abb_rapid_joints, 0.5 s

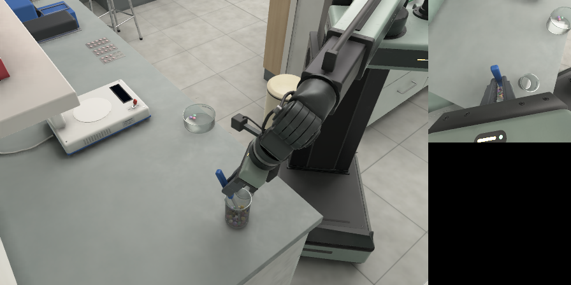R joints 25 134 -26 -85 79, 618 -386 127, -10 -44 -89, -98 22 0, 15. Torso joints 736. Camera 1092 -348 767, -68 -11 -72, -14 99 -1
MoveAbsJ [24.8,133.8,-26.0,-84.7,78.9], vmax, fine, tool0;
g_MoveTo 14.7;
Set_torso [735.8];

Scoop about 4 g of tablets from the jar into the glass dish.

MoveAbsJ [24.8,133.6,-26.1,-84.7,78.9], vmax, fine, tool0;
g_MoveTo 0.0;
Set_torso [739.7];
